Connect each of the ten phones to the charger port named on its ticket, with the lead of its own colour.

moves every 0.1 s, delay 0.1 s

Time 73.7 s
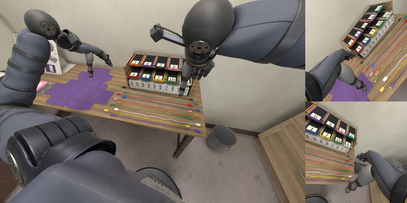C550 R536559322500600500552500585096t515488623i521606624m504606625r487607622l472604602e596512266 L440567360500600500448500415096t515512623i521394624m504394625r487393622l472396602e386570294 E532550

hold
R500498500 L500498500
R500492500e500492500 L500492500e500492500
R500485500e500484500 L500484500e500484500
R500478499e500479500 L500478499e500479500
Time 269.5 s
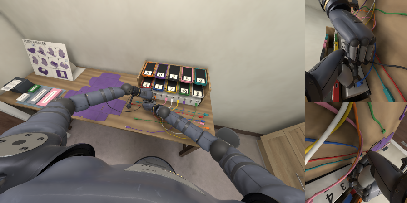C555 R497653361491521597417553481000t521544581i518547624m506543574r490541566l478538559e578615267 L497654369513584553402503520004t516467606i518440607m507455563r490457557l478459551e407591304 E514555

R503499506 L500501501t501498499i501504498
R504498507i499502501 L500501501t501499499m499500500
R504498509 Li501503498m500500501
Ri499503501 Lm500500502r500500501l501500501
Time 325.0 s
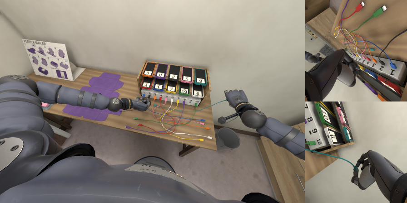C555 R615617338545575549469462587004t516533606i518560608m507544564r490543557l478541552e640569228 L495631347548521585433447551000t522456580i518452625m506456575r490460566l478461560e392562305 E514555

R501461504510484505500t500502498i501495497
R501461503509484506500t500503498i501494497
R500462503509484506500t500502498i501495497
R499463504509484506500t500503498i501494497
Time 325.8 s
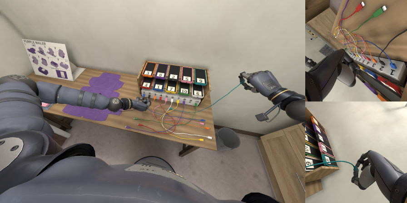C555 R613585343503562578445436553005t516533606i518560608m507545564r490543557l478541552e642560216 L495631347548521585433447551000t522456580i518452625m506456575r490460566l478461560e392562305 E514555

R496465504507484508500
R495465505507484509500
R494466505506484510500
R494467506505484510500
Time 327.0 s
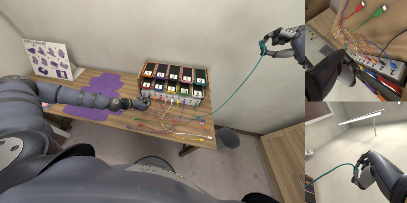C555 R603544348437536569456411506005t516532606i518559608m507545564r490542558l478541552e638570241 L495631347548521585433447551000t522456580i518452625m506456575r490460566l478461560e392562305 E514555

R494479503500494504500
R494480503500494504500
R494482503501495504500
R496488502500497503500
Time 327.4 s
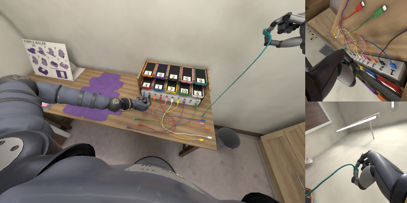C555 R600535349429531563461408502005t516532606i518559608m507545564r490542558l478541552e637569248 L495631347548521585433447551000t522456580i518452625m506456575r490460566l478461560e392562305 E514555

hold
R500499499
hold
hold
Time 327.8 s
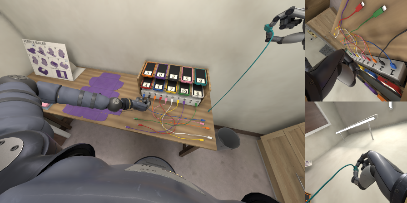C555 R599533349427530561463407502005t516532606i518559608m507545564r490542558l478541552e636569250 L495631347548521585433447551000t522456580i518452625m506456575r490460566l478461560e392562305 E514555

hold
hold
hold
hold
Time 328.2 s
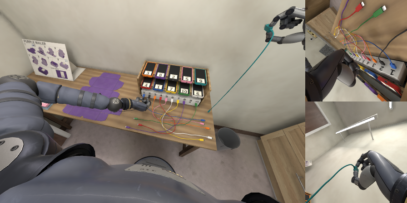C555 R599533349427530562463407502005t516532606i518559608m507545564r490542558l478541552e636569250 L495631347548521585433447551000t522456580i518452625m506456575r490460566l478461560e392562305 E514555

hold
hold
hold
hold
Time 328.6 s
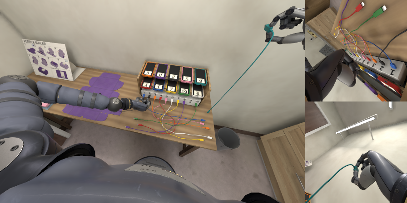C555 R599533349427530562463407502005t516532606i518559608m507545564r490542558l478541552e636569250 L495631347548521585433447551000t522456580i518452625m506456575r490460566l478461560e392562305 E514555

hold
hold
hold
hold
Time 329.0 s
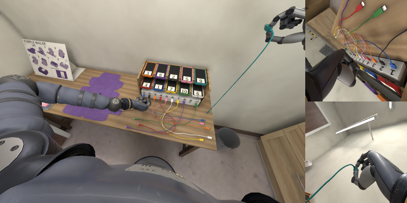C555 R599533349427530562463407502005t516532606i518559608m507545564r490542558l478541552e636569250 L495631347548521585433447551000t522456580i518452625m506456575r490460566l478461560e392562305 E514555

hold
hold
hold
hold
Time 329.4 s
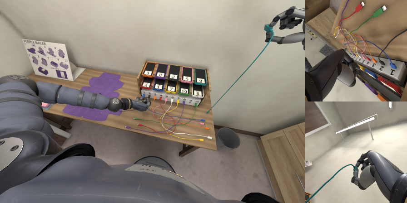C555 R599533349427530562463407502005t516532606i518559608m507545564r490542558l478541552e636569250 L495631347548521585433447551000t522456580i518452625m506456575r490460566l478461560e392562305 E514555

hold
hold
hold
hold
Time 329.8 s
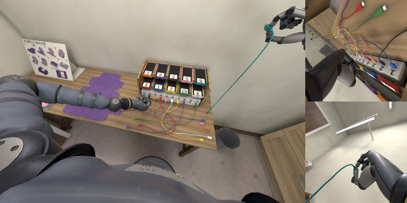C555 R599533349427530562463407502005t516532606i518559608m507545564r490542558l478541552e636569250 L495631347548521585433447551000t522456580i518452625m506456575r490460566l478461560e392562305 E514555

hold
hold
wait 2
R500507500
R500514500
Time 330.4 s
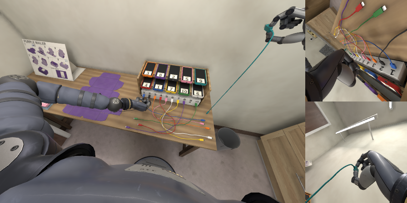C555 R599533349427530562463407502005t516532606i518559608m507545564r490542558l478541552e636569250 L495631347548521585433447551000t522456580i518452625m506456575r490460566l478461560e392562305 E514555

R499519500500499500500
R497521500500499499500
R490525502500500498500
R481527504500500496500
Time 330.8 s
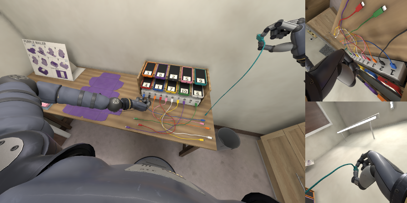C555 R599541349427531561462408501005t516532606i518559608m507545564r490542558l478541552e635572249 L495631347548521585433447551000t522456580i518452625m506456575r490460566l478461560e392562305 E514555

R474529505500500495500
R471531505500500494500
R470533501500499492500
R471534495500499491500
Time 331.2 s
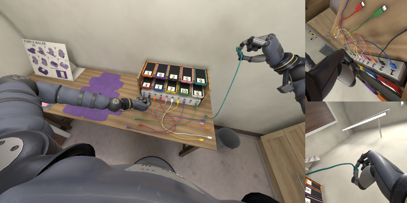C555 R588554351430536561455411501005t516532606i518559608m507545564r490542558l478541552e634576249 L495631347548521585433447551000t522456580i518452625m506456575r490460566l478461560e392562305 E514555

R471536488499498490500
R472537483499498489500
R473538480500498488500
R474539478500497488500
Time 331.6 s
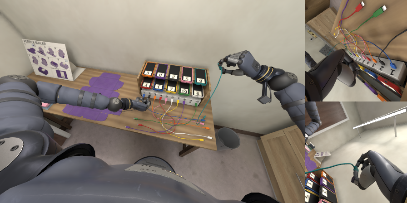C555 R576570346435547559442419501005t516532606i518559608m507545564r490542558l478541552e634579245 L495631347548521585433447551000t522456580i518452625m506456575r490460566l478461560e392562305 E514555

R475538477500498487500
R475538476500499486500i501495497
R475538474500500486500
R476538473500500486500
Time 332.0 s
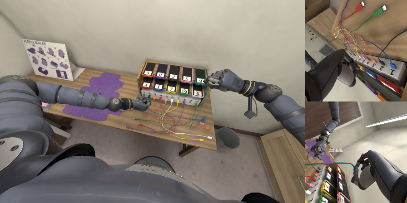C555 R565587336444559558427432499005t516532606i519559608m507545564r490542558l478541552e636579238 L495631347548521585433447551000t522456580i518452625m506456575r490460566l478461560e392562305 E514555

R478538473500501486500i501496498
R478539473499502485500t500502498i501495497
R478540473499503485500t500503498i501494497m500500499r500500499
R480538475499504485500t500504498l500501499
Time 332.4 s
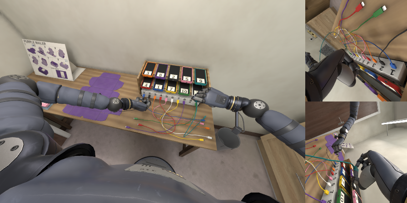C555 R556605324459570559414449501005t517532606i519559608m507545564r490542558l478541552e638576232 L495631347548521585433447551000t522456580i518452625m506456575r490460566l478461560e392562305 E514555

R486531483499504488500t500505497i501493496r500501498
R491523493500504492500i501492496m500500499
R495520497499504493500i501493496
R495519497499504493500t499502498i500495497e499500508
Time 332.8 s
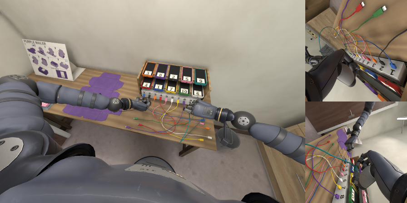C555 R552616318473575561408462506004t516533606i519559608m507545563r490543556l478542551e639572233 L495631347548521585433447551000t522456580i518452625m506456575r490460566l478461560e392562305 E514555

R494520498499505493500m500500501e495514504 L502500499
R494524500499506493500t500501499r500499501l501499501e490528500 L506501498
R496526504499508492500e486537496 L510502497
R499528508499510491500m500500501r500499501e481543494 L516504496
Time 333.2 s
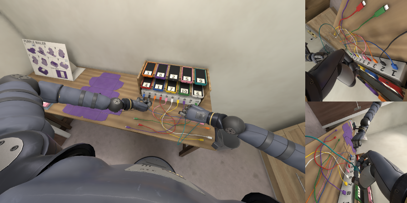C555 R549627318486578561405472514005t516533606i518560608m507545564r490543557l478541551e637577235 L497631346549521585433447551000t522456580i518452625m506456575r490460566l478461560e393562306 E514555

R505533514498510490500t500502499e476547494 L527507492
R512536519497509490500t500503498i501494497e476540498 L538509490
R520532523496504492500t500502499i501495498m500500499r500501499e487517508 L544510488
R526525526496499494500t500503498i501494497 L546511487
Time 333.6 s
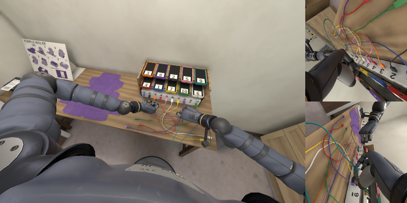C555 R553641324505581559405486527005t516533606i518560608m507545564r490542557l478541552e628595233 L510634343549520585433447551000t522456580i518452625m506456575r490460566l478461560e403565313 E514555

R530520527497496496500l500501499 L547512486e548516521
R530517527497496497500t499502498i501495497m500500499 L547511486e549516517
R527514526498496497500t500501499i501495498m500500501 L547510486e549516513
R521512525499497498500r500500501l501500501 L547510487e549515509
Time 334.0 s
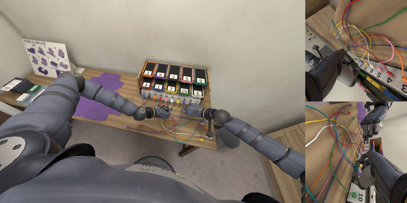C555 R565650335507583555403493523005t516533606i518560608m507545563r490543556l478542551e629591241 L529639338548521585433447551000t522456580i518452625m506456575r490460566l478461560e423572322 E514555

R514510523l501499501 L546511487e548516505
R508507522r500499501 L544511489500500499500e545516501
R504506519 L539513493e540515498
R503504515 L533514499
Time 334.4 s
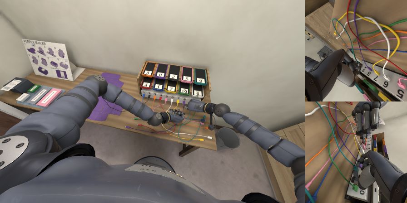C555 R570653345507584554402494521005t516532606i518559608m507545564r490542558l479541552e627590249 L549644333548520585432447551000t522456580i518452625m506456575r490460566l478461560e443578325 E514555

L526515503
R500500502 L521514506
L517512506
L512509505
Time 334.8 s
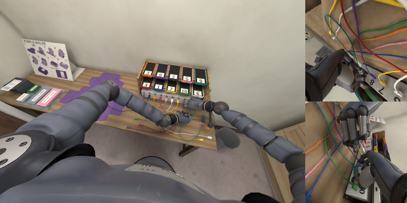C555 R571654348507584554402494521005t516532606i518559608m507545564r490542558l479541552e625591251 L560650335548520585432447551000t522456580i518452625m506456575r490460566l478461560e455584323 E514555

L506505502
hold
hold
R500500500501500500500 L500499502
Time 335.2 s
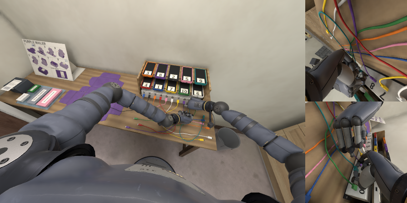C555 R571654348507584554402494521005t516532606i518559608m507545564r490542558l479541552e625591251 L562652336548520585432447551000t522456580i518452625m506456575r490460566l478461560e458586322 E514555

R501500502502501500500 L502499505
R501500504 L505499508
R501500505 L507500509
R501500506 L507501510
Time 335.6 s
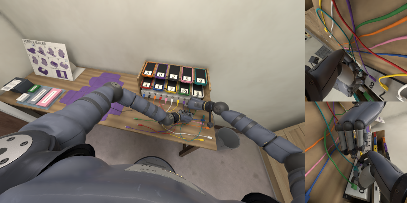C555 R571654349508583556403494522005t516532606i518559608m507545564r490542558l479541552e625592251 L564652338548520585432447551000t522456580i518452625m506456575r490460566l478461560e459585322 E514555

R501500505 L507501510
R501499504 L506501510
R501499503 L506500508
R500500502 L505500507
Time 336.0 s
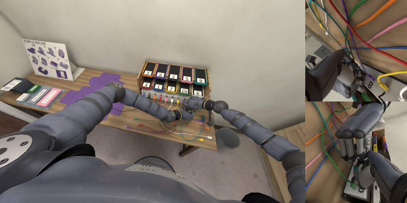C555 R572654351508583556403494522005t517532606i518559608m507545564r490542558l479541552e624592253 L566652342548520585432447551000t522456580i518452625m506456575r490460566l478461560e461585322 E514555

R500500502 L504499506
L503500506
R500501502t499502498i501495497 L503500506
R500501502 L502501505
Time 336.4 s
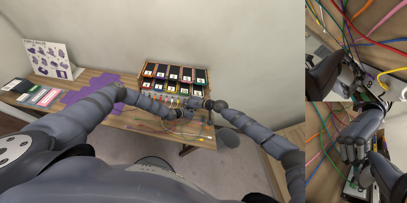C555 R572654352508583556403494522005t517532606i518559608m507545564r490542558l479541552e623592253 L568652345549520585432447551000t522456580i518452625m506456575r490460566l478461560e463585322 E514555

Rt499503498r500501499 L502500505
Rt500504498i501494497m500500499l500501499 L501500506
Ri501493497 L501499506i499499500
R500501502t500505497i501492496r500500499 L500499507
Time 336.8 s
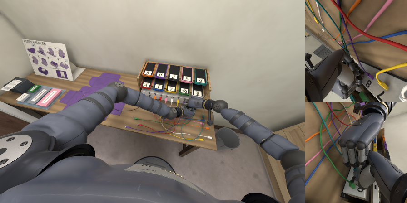C555 R572654352508583556403494522005t516533606i518559608m507545564r490543557l478542551e623592254 L569652347549520585432447551000t522456580i518453624m506456575r490460566l478461560e463585322 E514555

Rt500503498i501494497m500500499 L500499508
Rt500502498i501495497 Li499498501
Rt500501499m500500501
Rr500500501l500499501 Li499498501
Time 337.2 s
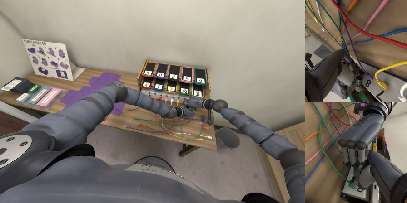C555 R572654353508583556403494522005t516533606i518559608m507545563r490543556l478542551e623592254 L569652348549521585432448552000t522456580i517453624m506456575r490460566l478461560e464584322 E514555

hold
Ri501496498m500500501
hold
L501499507
L501498509
Rt500503498i501495497 L500497511
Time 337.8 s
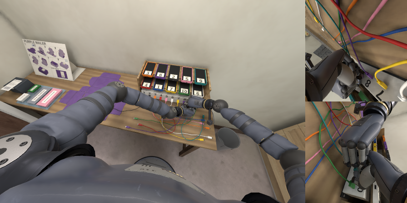C555 R572654353508583556403494522005t516532607i518559608m507545565r490543557l478541552e623592254 L569652348549521585433448552000t522456580i517452624m506456575r490460566l478461560e463584322 E514555

Rt500504498i501494497m500500499r499500499l501501500 L500497514
Rt500505497i501493496m500500498l501501499 L501496516i499498501
Rt501505497 L501495517
Rt501506496i501492495l500500499 L501495519
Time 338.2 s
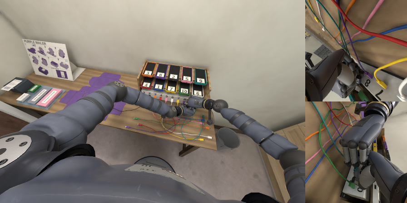C555 R572654353508582556403494522005t516533607i518559608m507545564r490543557l478541552e623592255 L569652348550521584433448553000t522456580i517451625m506456575r490460566l478461560e463584323 E514555

L501494522i500501500
Rr500501499 L502494524t499500500i500501500
Li500502499
Li500503499
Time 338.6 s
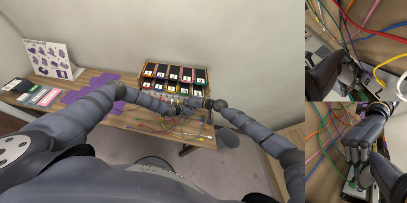C555 R572654354508583556403494522004t515533607i518559608m507545563r489543556l478542551e623592255 L568651349550522583434448554000t521456580i517449626m506456575r490460566l478461560e463583323 E514555

Li500503499
Li501507498
Li501506498
Li501505498
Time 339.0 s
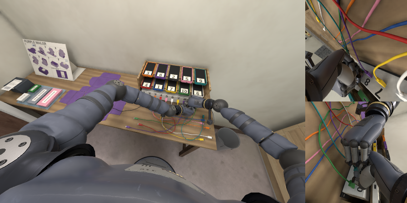C555 R572654354508583556403494522004t515533607i518559608m507545563r490543556l478542551e623592255 L568651349550522583434448554000t521455580i517449625m506456575r490460566l478461560e463583323 E514555

L502496522t500501501
L502497522i500505498
L502496524
L501495524
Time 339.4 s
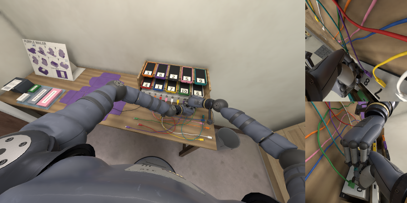C555 R572654354508583556403494522004t516533606i518560608m507545563r490543556l478542551e623592255 L569652349550522583433448554000t521456580i517452625m506456575r490460566l478461560e463583323 E514555

L501493525
L501493526
Li500503499
L501493526
hold
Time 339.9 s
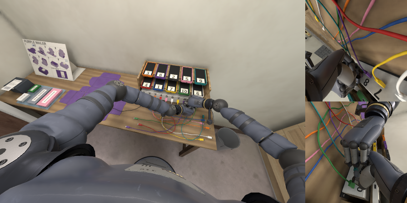C555 R572654354508583556403494523004t516533606i518560608m507545563r490543556l478542551e623593255 L569652350551523583434449554000t521456580i517452625m506456575r490460566l478461560e463583323 E514555

L501493526
Rt501504498i502493496 L501494524
Rt500501499i500498499 L500495518t500500501i501505498
Rt500499500i500501500 L498496509e501497501
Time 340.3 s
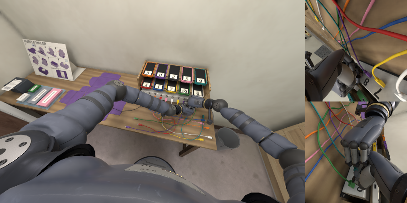C555 R572654354508583556403494523004t516533606i518560608m507545563r490543556l478542551e623592255 L568652350551523583434448554000t521456580i517451625m506456575r490460566l478461560e463583323 E514555

Rt500497500i500503500 L496498500
Rt500496501i500503499 L494500491
Rt500495500i500504499m500500501r500500501 L489501482i500503498
R500500499t501493500i499506499m500499505r500500503l500499501 L484499478t500499500i500499500
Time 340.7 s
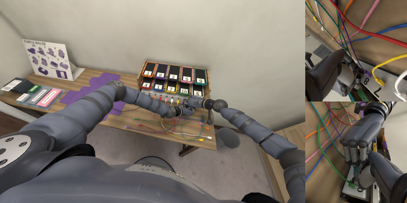C555 R572655353507583555403494522009t515531606i518564609m507545563r490543556l478542551e623592254 L567652348548520585432447551000t521456581i518455623m506456575r490460566l478461560e462584322 E514555

R500497498t502493500m500500506r500498505l501498505 L477494478t500499500i499497501
R501493497t503494500i500502500m500500506r500497507 L473487479
R501490497m500500506r500498505 L469479480i500498501
R502487496t501502500i500499500r500500502l500499504 L465474481e470480508
